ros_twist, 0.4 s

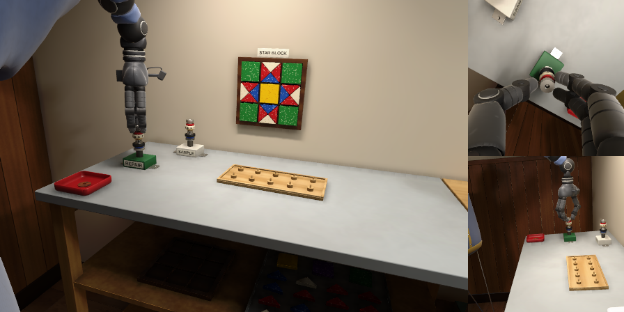R 624 335 128, -1 0 -100, -61 -79 1, 26, tips 0 -25 177, 15 23 178, -15 23 178. Camera 105 -457 331, 74 60 -31, 64 -77 3

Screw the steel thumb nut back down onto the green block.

twist: {linear: {x: -0.006, y: 0.002, z: 0.000}, angular: {x: 0.03, y: 0.01, z: 1.55}}
gripper: {position: 0.026}
thumb: {thumb_x: 0.000, thumb_y: 0.000, thumb_z: 0.000}
index: {index_x: 0.000, index_y: 0.000, index_z: 0.000}
middle: {middle_x: 0.000, middle_y: 0.000, middle_z: 0.000}
